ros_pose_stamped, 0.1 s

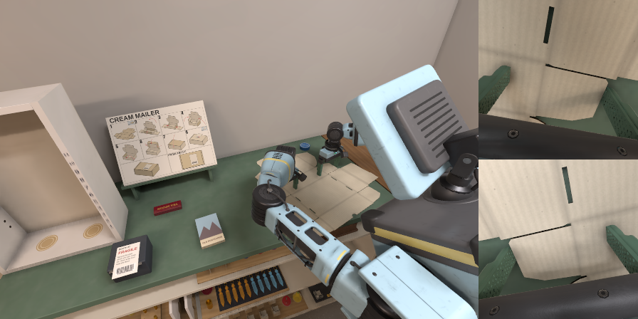R 634 -200 14, -1 4 -100, -7 100 4, 110. L 616 74 14, 0 -3 -100, -6 100 -3, 110. Base. Camera 8 561 753, 74 -34 -58, -47 -88 -8
right_pose: {position: {x: 0.6336, y: -0.2004, z: 0.0144}, orientation: {x: 0.035, y: -0.999, z: -0.018, w: 0.002}}
right_gripper: {position: 0.1100}
left_pose: {position: {x: 0.6159, y: 0.0742, z: 0.0138}, orientation: {x: 0.028, y: -0.999, z: 0.014, w: 0.000}}
left_gripper: {position: 0.1100}
base: {forward: 0.0000, left: 0.0000, turn_left: 0.000}

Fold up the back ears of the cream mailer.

right_pose: {position: {x: 0.6330, y: -0.1955, z: 0.0224}, orientation: {x: 0.036, y: -0.999, z: -0.024, w: 0.003}}
left_pose: {position: {x: 0.6164, y: 0.0703, z: 0.0218}, orientation: {x: 0.028, y: -0.999, z: 0.018, w: 0.000}}
base: {forward: 0.0000, left: 0.0003, turn_left: 0.000}
